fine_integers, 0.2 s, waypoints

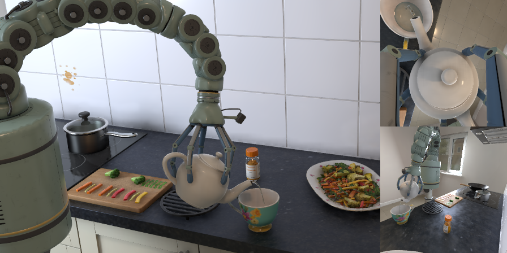R 111 -500 178, -37 7 -93, -53 81 27, 132, tips 0 -69 192, 67 -22 192, 42 58 192, -45 61 192, -69 -22 192. Camera -1374 -779 918, 91 19 -37, 17 -98 -8
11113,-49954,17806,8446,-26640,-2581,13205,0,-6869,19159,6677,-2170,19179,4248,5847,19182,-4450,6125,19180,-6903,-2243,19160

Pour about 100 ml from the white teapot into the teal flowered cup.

11260,-50125,18331,8490,-26501,-3112,11742,0,-2376,18477,384,-172,17879,353,453,17894,-456,633,18081,-511,-146,17871
